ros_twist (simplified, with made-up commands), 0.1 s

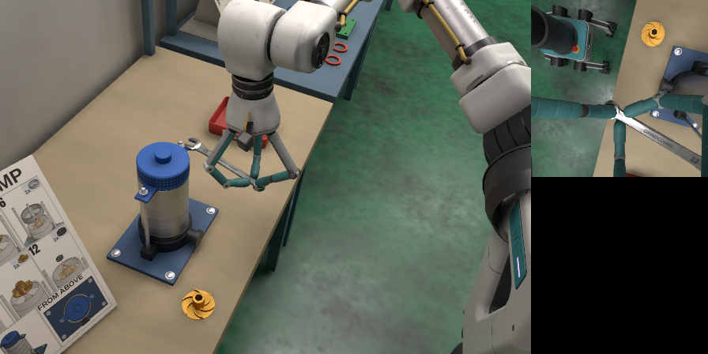R 441 -126 958, -13 4 -99, 93 -34 -13, 11, tips 0 -11 167, 11 7 166, -10 6 166. Base. Camera 328 430 1573, 12 -69 -71, -95 -29 12

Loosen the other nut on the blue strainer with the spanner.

twist: {linear: {x: 0.000, y: 0.000, z: 0.000}, angular: {x: 0.00, y: 0.00, z: 0.00}}
gripper: {position: 0.000}
thumb: {thumb_x: 0.000, thumb_y: 0.000, thumb_z: 0.000}
index: {index_x: -0.009, index_y: -0.004, index_z: -0.005}
middle: {middle_x: 0.000, middle_y: 0.000, middle_z: 0.000}
cmd_vel: {linear: {x: 0.000, y: 0.000}, angular: {z: 0.00}}
